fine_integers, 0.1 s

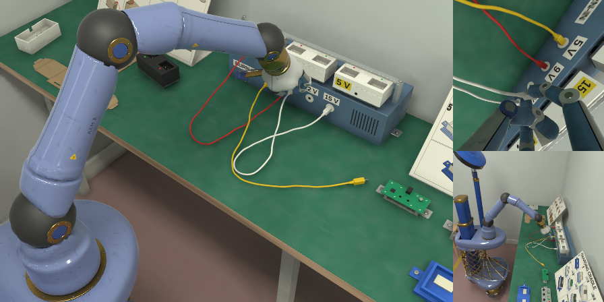R 679 -113 107, 54 5 -84, 84 7 54, 18, tips 0 28 101, 11 2 142, -11 2 142. Base. Camera -146 -605 877, 53 45 -72, 64 -77 -1
67942,-11274,10743,18252,19837,5942,1772,0,2824,10144,1132,174,14184,-1072,192,14235,0,0,0

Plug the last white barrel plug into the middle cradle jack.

69036,-10520,11887,18932,18799,5825,1458,0,2817,10169,-808,63,13076,938,69,13073,17,-1,-1
